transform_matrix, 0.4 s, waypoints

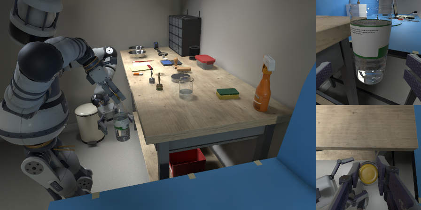R 321 -142 1006, 50 2 -87, 2 -100 -1, 29. L 310 -111 846, 40 -89 -21, -91 -41 -1, 120. Camera 317 -929 1352, 18 87 -45, 98 -22 -3
right matrix: 0.868 0.015 0.497 0.321 0.007 -1.000 0.018 -0.142 0.497 -0.012 -0.868 1.006; gripper: 0.029
left matrix: 0.075 -0.912 0.403 0.310 -0.193 -0.410 -0.892 -0.111 0.978 -0.011 -0.207 0.846; gripper: 0.120

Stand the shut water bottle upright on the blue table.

right matrix: 0.858 -0.143 0.494 0.327 -0.129 -0.990 -0.063 -0.246 0.498 -0.010 -0.867 1.006; gripper: 0.000
left matrix: 0.074 -0.913 0.402 0.298 -0.191 -0.409 -0.892 -0.084 0.979 -0.010 -0.204 0.853
